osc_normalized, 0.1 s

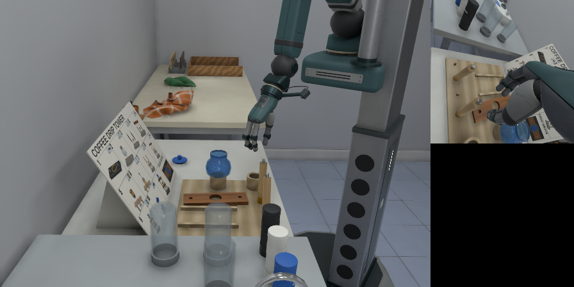R 129 460 198, 0 0 -100, 18 98 0, 38, tips 15 20 124, 24 73 125, 6 73 125. Base. Camera -342 1360 600, 53 -76 -37, -82 -58 2

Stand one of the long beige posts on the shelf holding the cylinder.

[-0.015, -0.002, -0.005, -0.002, 0.000, 0.013, 0.20, 0.000, 0.000, 0.000, 0.000, 0.000, 0.000, 0.000, 0.000, 0.000, 0.000, 0.000, 0.000]
